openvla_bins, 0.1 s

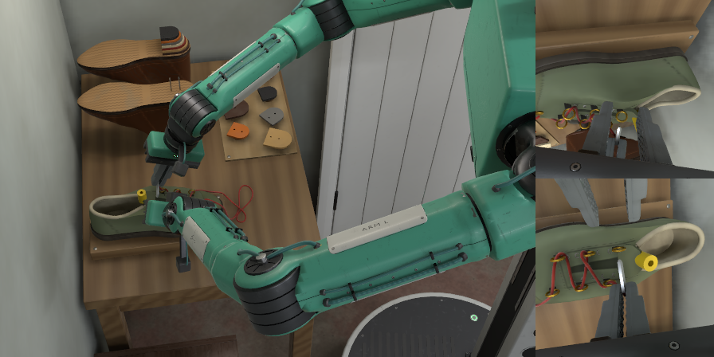R -228 1 1670, -41 61 68, -89 -11 -44, 4. L -220 74 1628, -41 2 91, -90 -15 -40, 26. Base. Camera 1450, 0 -63 -78

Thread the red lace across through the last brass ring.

128 128 128 129 127 128 0 128 128 128 128 128 128 60 128 128 128
